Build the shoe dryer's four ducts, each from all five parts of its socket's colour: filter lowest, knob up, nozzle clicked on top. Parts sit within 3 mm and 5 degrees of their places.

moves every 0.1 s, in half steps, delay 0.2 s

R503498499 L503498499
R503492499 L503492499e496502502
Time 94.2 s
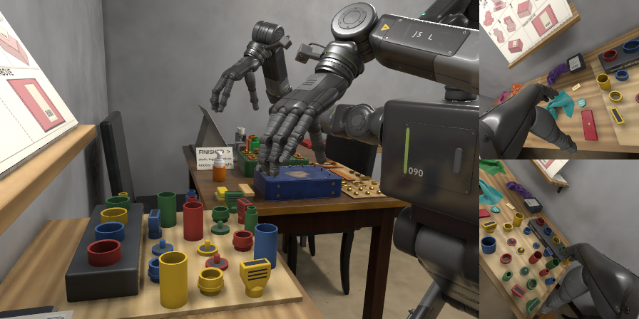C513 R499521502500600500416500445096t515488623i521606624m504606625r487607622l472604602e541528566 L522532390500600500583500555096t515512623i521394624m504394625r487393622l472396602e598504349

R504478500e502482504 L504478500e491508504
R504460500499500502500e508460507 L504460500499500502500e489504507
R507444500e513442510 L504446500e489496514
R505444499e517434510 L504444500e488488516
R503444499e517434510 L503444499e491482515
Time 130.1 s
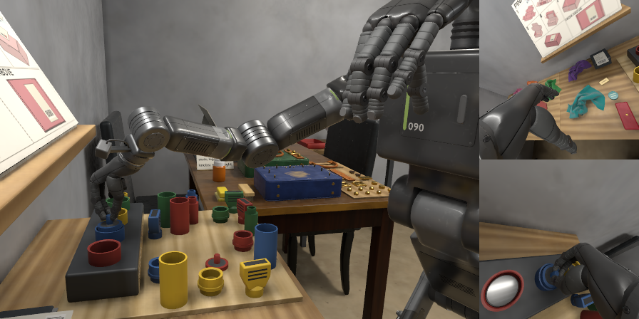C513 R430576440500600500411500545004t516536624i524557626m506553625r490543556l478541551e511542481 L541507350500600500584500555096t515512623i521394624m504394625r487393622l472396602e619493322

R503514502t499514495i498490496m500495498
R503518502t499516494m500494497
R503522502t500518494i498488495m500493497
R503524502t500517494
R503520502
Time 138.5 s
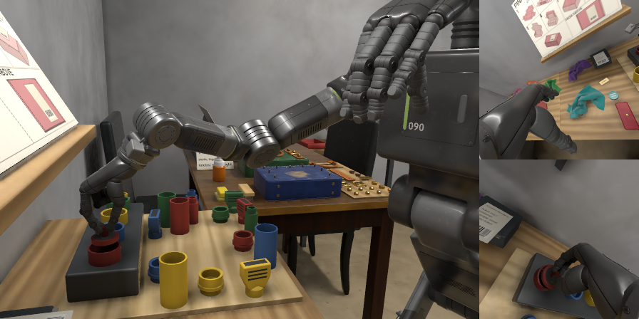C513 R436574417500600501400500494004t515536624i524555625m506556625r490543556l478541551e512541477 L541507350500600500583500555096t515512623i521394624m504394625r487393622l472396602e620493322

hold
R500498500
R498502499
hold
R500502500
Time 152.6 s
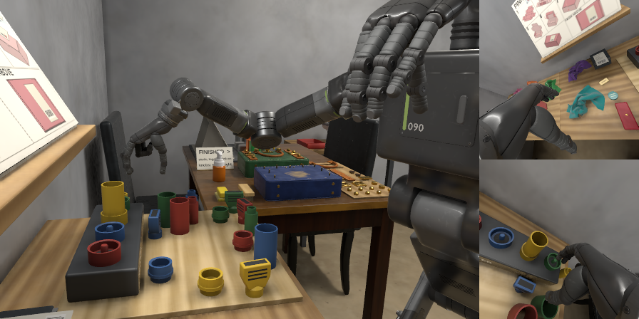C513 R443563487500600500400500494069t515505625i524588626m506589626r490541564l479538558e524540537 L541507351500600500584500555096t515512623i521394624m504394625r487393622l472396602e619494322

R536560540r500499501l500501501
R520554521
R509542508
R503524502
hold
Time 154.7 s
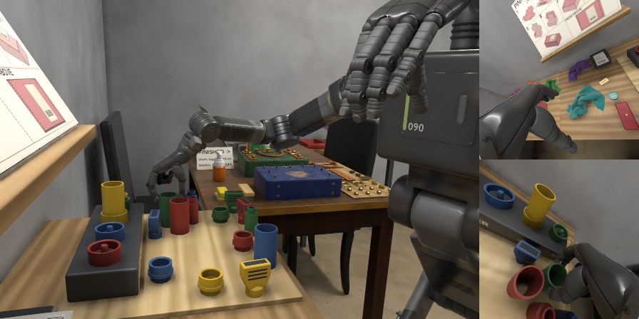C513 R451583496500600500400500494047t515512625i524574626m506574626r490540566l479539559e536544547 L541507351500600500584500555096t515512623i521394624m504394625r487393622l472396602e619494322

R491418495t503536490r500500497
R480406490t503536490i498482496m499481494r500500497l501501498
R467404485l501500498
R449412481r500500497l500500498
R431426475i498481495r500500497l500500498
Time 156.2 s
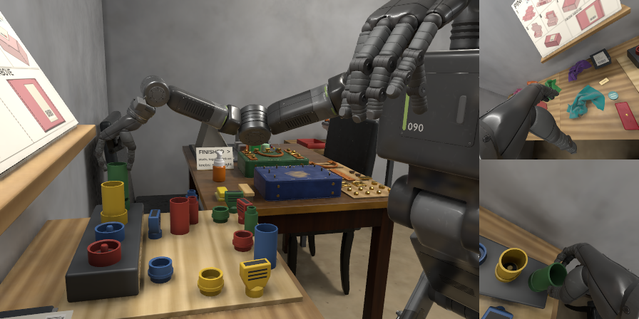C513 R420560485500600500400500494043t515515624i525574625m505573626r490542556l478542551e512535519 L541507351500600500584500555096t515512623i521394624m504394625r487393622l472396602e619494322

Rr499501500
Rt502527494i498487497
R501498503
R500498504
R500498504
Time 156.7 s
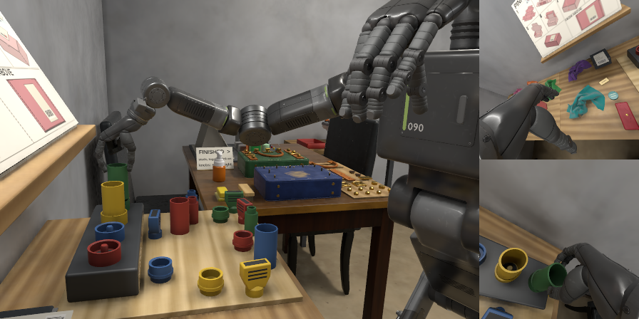C513 R420560485500600500400500494044t515514625i524574626m507573626r490543556l478542551e512535519 L541507350500600500583500555096t515512623i521394624m504394625r487393622l472396602e619494322

R502498501
R503502499
R503506499
R503508499
R503508499
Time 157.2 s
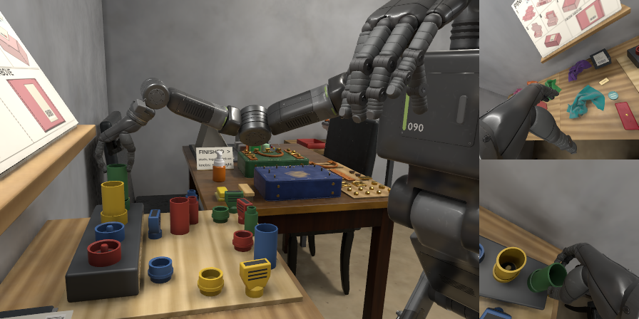C513 R419562486500600500400500494044t515514625i524574626m507573626r490543556l478542551e512536519 L541507350500600500584500555096t515512623i521394624m504394625r487393622l472396602e619494322

R503510499
R503514499t503530493i498486497m499485495
R503518499t503534491i498484496m499483494
R504522498t504536490i497482496m499481494
R505520499
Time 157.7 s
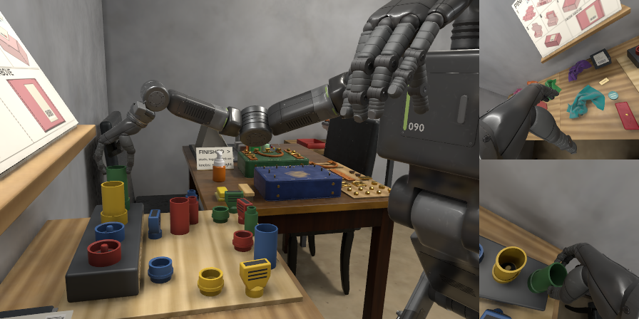C513 R419563486500600500400500494044t516515624i524574625m506573626r490543556l478542551e512536519 L541507350500600500584500555096t515512623i521394624m504394625r487393622l472396602e619494322

R506522501
R504524500t503536490m500482494
R504528500
R504532500
R504534500
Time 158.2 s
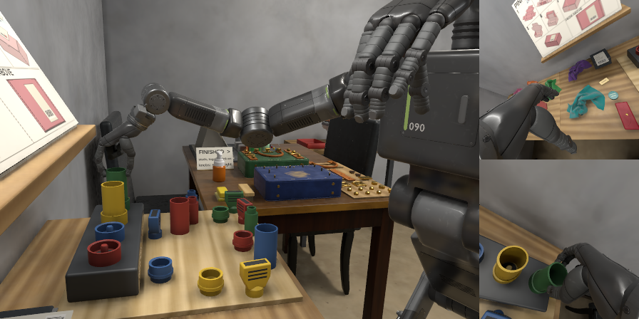C513 R419564485499600499400499494043t516515624i524575626m506573625r490543556l478542551e512537519 L542507350500600500584500555096t515512623i521394624m504394625r487393622l472396602e619494322

R504536500
R504536500
R504534500
hold
hold
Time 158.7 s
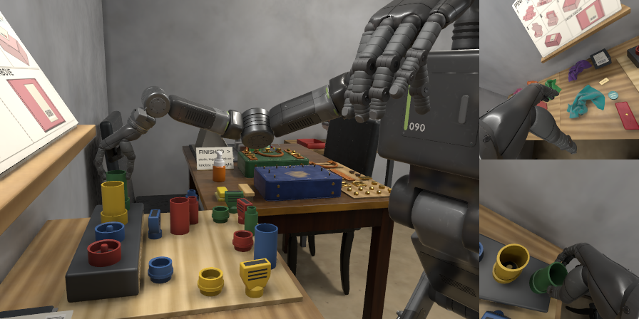C513 R419566486498600499400498494043t516515624i524574626m506573625r490543556l478542551e513538519 L542507350500600500584500555096t515512623i521394624m504394625r487393622l472396602e619494322

hold
R504514500t501519497i499490499m500491498
R503506499t500501500i500500501m500499500
R503500499t500499500i500501500m500501500
R503498499t500499500i500501500m500501500
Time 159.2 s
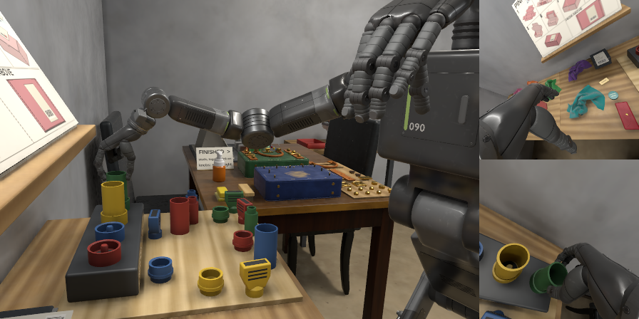C513 R419566486499600500400499494045t516514625i524575626m506574625r490543556l478542551e513538519 L541507350500600500583500555096t515512623i521394624m504394625r487393622l472396602e619494322

Rt500499500i500502499m500502500
Rt500498500i500503500m500502500
Rt499494500i500508500m500509500r500498503l500499501
R504492498t499491500i500511500m500513500r500499503l501498505
R507474500t499494500m500511500r500498506l500499504
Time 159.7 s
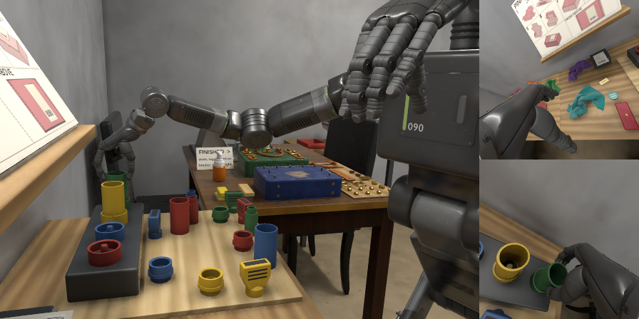C513 R419567486500600500400500494053t516511625i524580626m506578626r490543557l478541551e513538519 L541507351500600500584500555096t515512623i521394624m504394625r487393622l472396602e619494322

R514454499l500499503
R539442500l500500502
R567446498r500500502
R593468497r500500502l501500502
R604494497r500500502e545508573
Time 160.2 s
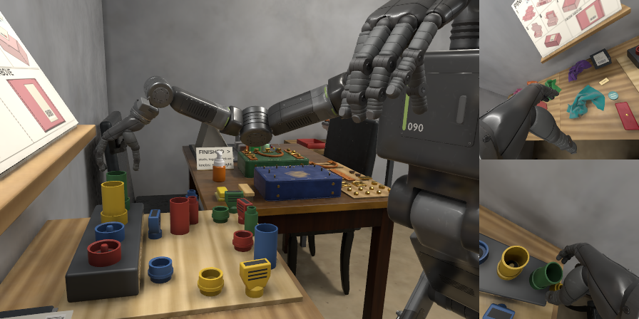C513 R425557485500600500400500494069t515505625i524588626m506589625r490541563l478540556e514536524 L541507350500600500584500555096t515512623i521394624m504394625r487393622l472396602e619494322

R610518499r500500502l501500502e552508576
R608530499
R603546496t500501500
R591558496r500499501l500499501
R572566497
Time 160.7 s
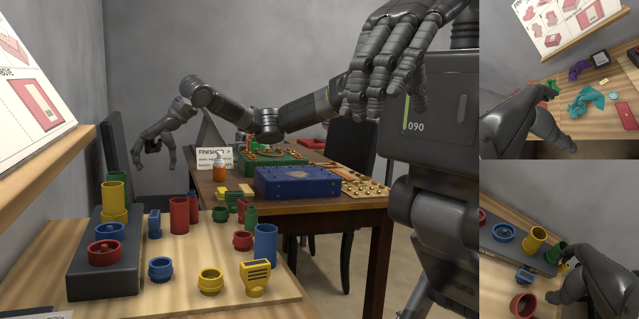C513 R450561485499600500400499494069t515505625i524588626m506589625r490541565l479540559e527539541 L541507351500600500584500555096t515512623i521394624m504394625r487393622l472396602e619493322

R549568499
R527558498
R513544498
R505522499
R503508499
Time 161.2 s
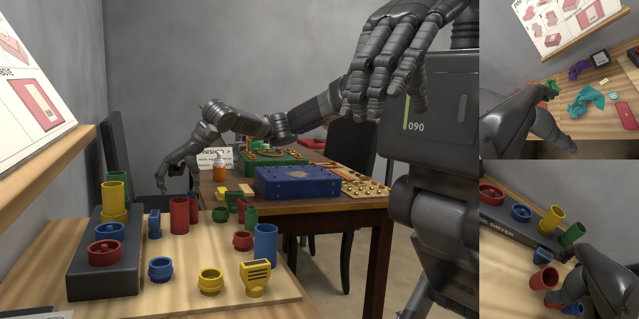C513 R461576485500600500400500494068t515505625i524588626m506589625r490540566l478539560e535543547 L541507351500600500584500555096t515512623i521394624m504394625r487393622l472396602e619493322

hold
hold
R501512498t500504500i500496500m500495500
R501526498
R503532499t500504500m500495500
R502522501t500504500i500496500m500495500
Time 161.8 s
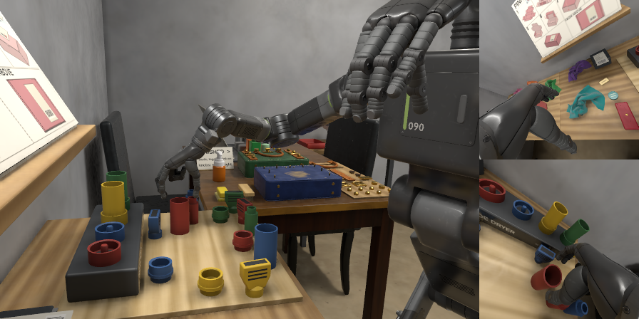C513 R461579485500600500400500494065t515507625i524587626m506586626r490540566l478539560e536544547 L541507351500600500584500555096t515512623i521394624m504394625r487393622l472396602e619493322

R502512501t500504500i500496500m500495500
Rt500504500i500496500m500495500
Rt500504500i500495500m500495500
Rt500504500i500495500m500495500
Rt500504500i500495500m500494500
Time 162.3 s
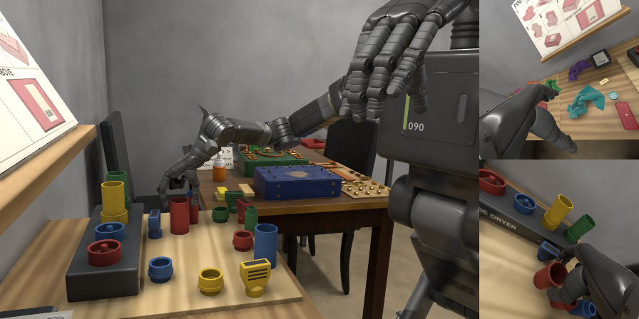C513 R461584485500600500400500494052t515513625i524581626m506579626r490540566l478539560e537545547 L541507351500600500584500555096t515512623i521394624m504394625r487393622l472396602e619493322

Rt500499500i500494500m500499500
Rt500505499i500497499m500497499
R501484498t501519497i499492498m500492497r500501498l501501498
R501462498t502533492i498487497m500486495r500500497
R499434495t503536491i498484497m500484495l501501497
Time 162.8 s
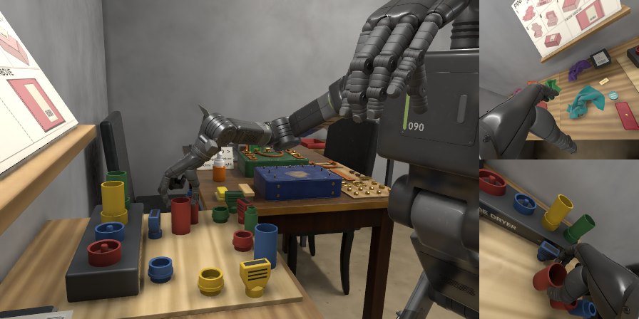C513 R461584485500600500400500494047t515514624i524576625m506575625r490540566l478539559e537545547 L541507351500600500584500555096t515512623i521394624m504394625r487393622l472396602e619493322

R498412487t503535490i498482496m499483494r500500497
R491408469m499482494r500500497l501500498
R481418442l500500498
R470440417r500500497l500500498
R465460400
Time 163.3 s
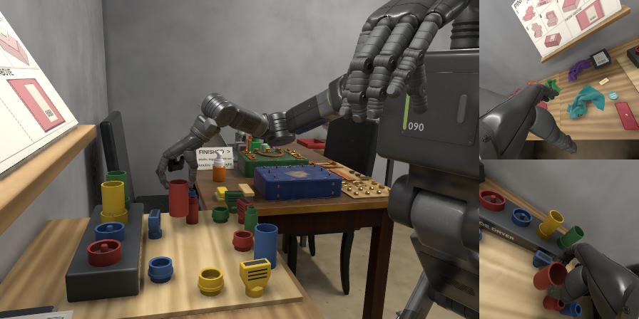C513 R460567481500600500400500494043t515517624i524575625m505575625r490540562l479540556e529542541 L541507351500600500584500555096t515512623i521394624m504394625r487393622l472396602e619493322

R462472396r500501497l500501498
R462474393
R462474393
R463474394t502534490r500501498l500501498
R462474396
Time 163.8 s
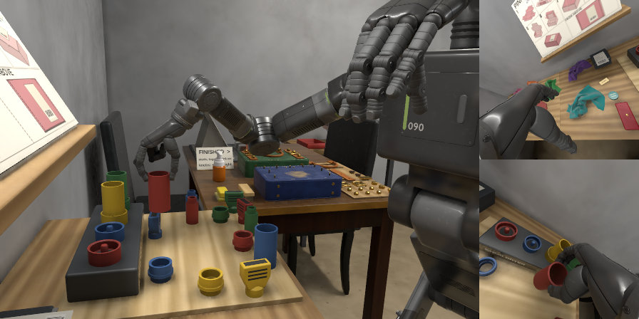C513 R451558457501600500400501494043t516517624i524576625m505575625r490541558l478541553e514544514 L541507350500600500583500555096t515512623i521394624m504394625r487393622l472396602e619493322

R462474396
R462478396r500501499
R462480396
R468496406
R473520425
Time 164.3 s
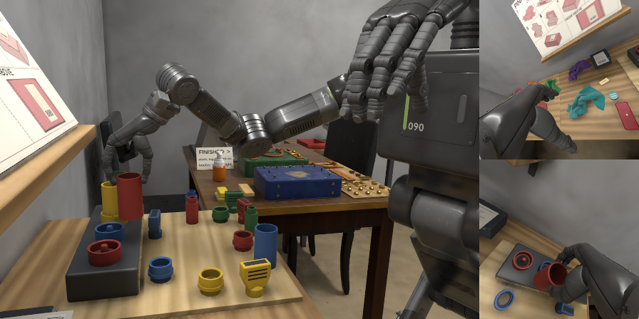C513 R441553431501600500400501494043t515517624i524575625m505575625r490542556l478541551e508536487 L541507350500600500583500555096t515512623i521394624m504394625r487393622l472396602e619493322

R482540452
R490542478
R499530495
R501514503
hold
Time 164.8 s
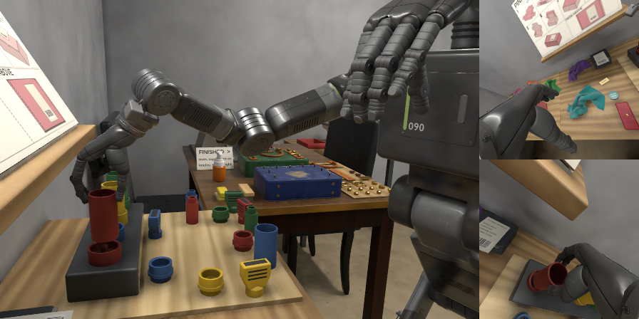C513 R436559416500600500400500494043t515517624i524575625m505574625r490542556l478541551e509535476 L541507350500600500583500555096t515512623i521394624m504394625r487393622l472396602e620493322

hold
hold
R502498501
hold
hold
R502498504
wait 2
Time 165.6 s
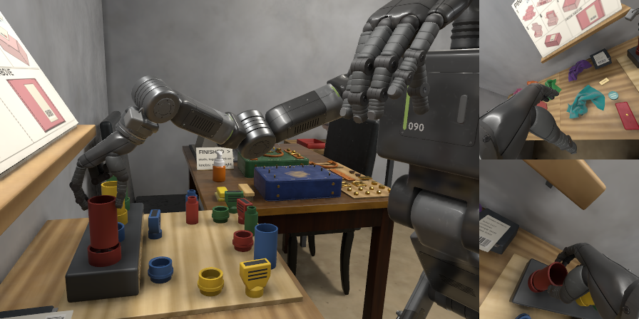C513 R436560417500600500400500494043t515517624i524575625m505574625r490542556l478541551e509535477 L541507350500600500583500555096t515512623i521394624m504394625r487393622l472396602e620493322

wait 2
R501498498
Rt501534490m501483495r499501500
R502502497
R503506499
R502510501
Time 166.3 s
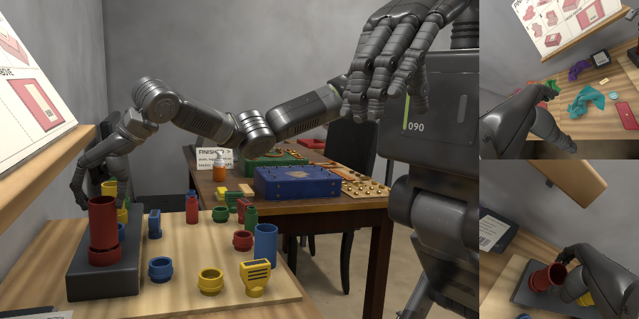C513 R436561417500600500400500494043t515517624i524575625m506575625r490543556l478542551e509535476 L541507350500600500584500555096t515512623i521394624m504394625r487393622l472396602e620493322

R501510503
R502510501
R503512502
R503516502
R502520504
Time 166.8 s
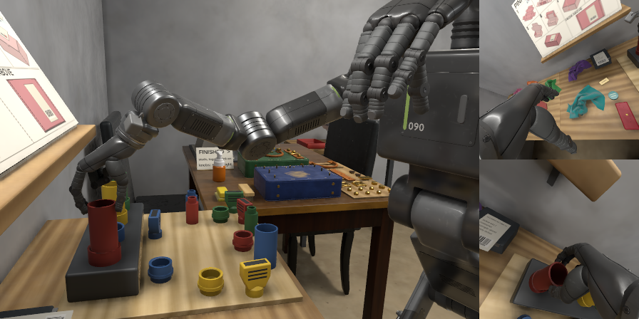C513 R436562416500600500400500494043t513517624i524575625m507575625r489543556l478542551e509536476 L541507350500600500584500555096t515512623i521394624m504394625r487393622l472396602e620493322

R502524504t506533491m499481494
R503528502
R504530500
R506534501t508534490
R506538501t506534490
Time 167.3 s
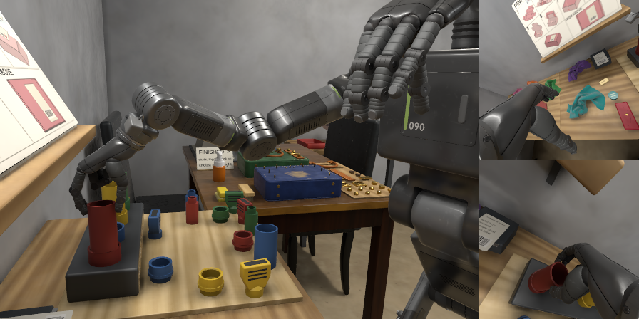C513 R435563417499600499400499494043t511517624i524575625m506576625r489543556l478541551e509537477 L542507350500600500584500555096t515512623i521394624m504394625r487393622l472396602e619493322

R504540500
R504542500
R505534499
R507532500
hold
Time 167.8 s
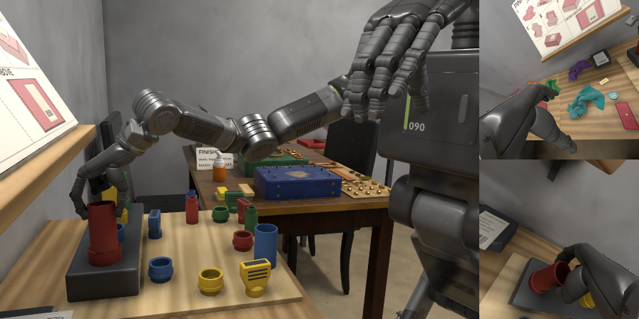C513 R435566417498600499400498494043t510517624i524574625m505575625r489543556l478542551e510538477 L542507350500600500584500555096t515512623i521394624m504394625r487393622l472396602e619493322

hold
R504520498t505526494i498487498m500486496
R503508499t502509499i499496499m500495499
R501502498t500499500i500501500m500501500
R501500498t500499500i500501500
R504498498t500499500i500502500m500502500
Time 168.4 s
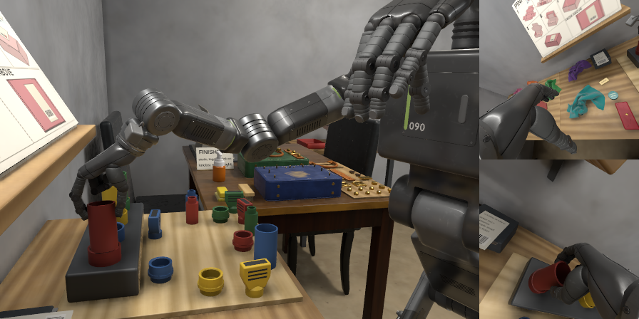C513 R435566417499600500400499494044t510516624i524575625m505576625r489543556l478541551e510537477 L541507350500600500584500555096t515512623i521394624m504394625r487393622l472396602e619494322

R504492500t501499500i500503500m500502500
R506472501t502495500i500506500m500506500r500499501l500499501e492486505
R509450505t503491500i500511500m501512499r500500503
R531436511500504500500t504491500m502513499r500498506l501498505
R559440519500508500500t503495501m501506500r500499504l501499504
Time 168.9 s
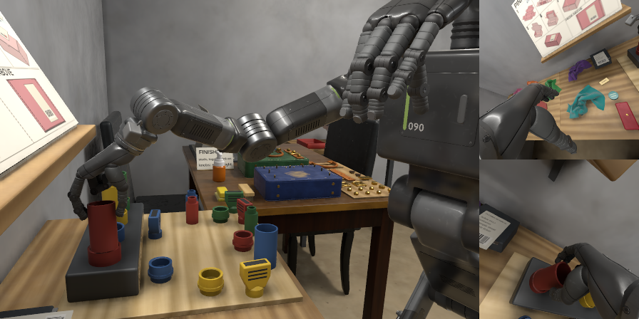C513 R435563417500600500400500494054t511512624i524580625m505581625r490543557l478541551e509535477 L541507350500600500583500555096t515512623i521394624m504394625r487393622l472396602e620493322

R587472526500512500500i499502500m501500500r501497504l501498504
R603504531500512500500r501498504l501500504
R610528534501512498500t501501500m500498500
R612532535501514498500r500500502
R610534534501514498500r499501501l500500501
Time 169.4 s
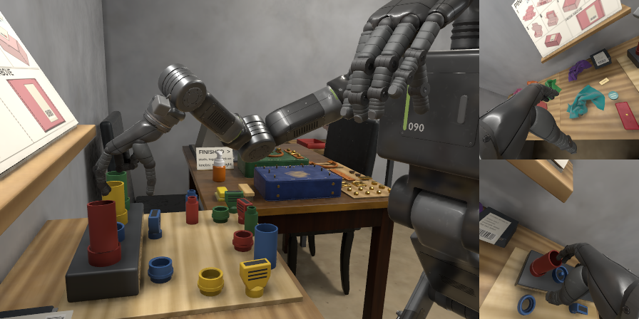C513 R452556422499600500400499501069t514505625i524588625m507589625r491539564l479539558e511544487 L541507350500600500584500555096t515512623i521394624m504394625r487393622l472396602e619493322

R609534533501514498500e530546536
R610532531501512498500e507508555
R610530531500512500500r500500501e473448580
R608532534501514498500e454406580
R610534538500514496500e455394559
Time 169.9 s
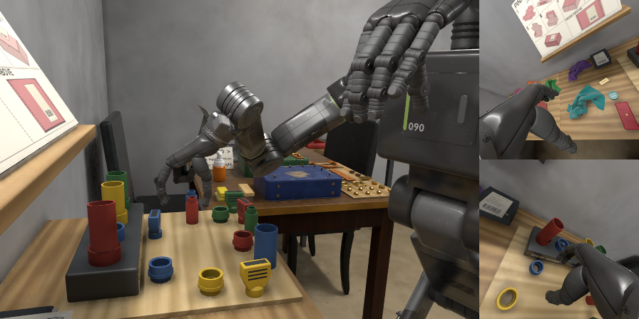C513 R479564430499600500401499512067t515506624i523588625m506588625r490540565l479539559e514548500 L541507350500600500584500555096t515512623i521394624m504394625r487393622l472396602e619494322

R609534535500514496500e464404530
R610534534499514497500e469414505
R600532532501514498500e475430487
R586530528501512498500e481448477
R562526521501508498500e488470477
